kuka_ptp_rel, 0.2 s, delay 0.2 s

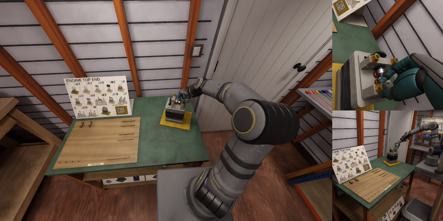R joints 44 17 43 108 18 29 -47, 523 21 227, 1 1 -100, 88 47 1, 0, tips 6 31 105, 19 47 105, 6 38 63. Torso joints 577. Base. Camera 17 153 746, 65 -4 -76, -6 -100 0

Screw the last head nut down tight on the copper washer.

PTP_REL {A1 0.05, A2 -0.01, A3 0.02, A4 0.01, A5 0.03, A6 0.01, A7 -0.04}
SET_thumb({thumb_x 1.3, thumb_y 0.5, thumb_z -1.2})
SET_index({index_x -1.3, index_y -0.2, index_z -0.1})
